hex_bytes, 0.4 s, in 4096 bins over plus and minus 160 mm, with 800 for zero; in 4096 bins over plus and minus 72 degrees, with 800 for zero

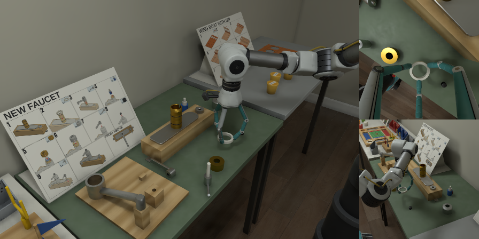R 168 660 864, 0 100 0, 50 0 86, 51, tips 0 -30 198, 29 16 199, -28 16 199. Base. Camera 718, 0 56 83, 100 0 0

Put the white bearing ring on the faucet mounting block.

B0B75448F800800800CB48008008007E880D7FE800800800800800800
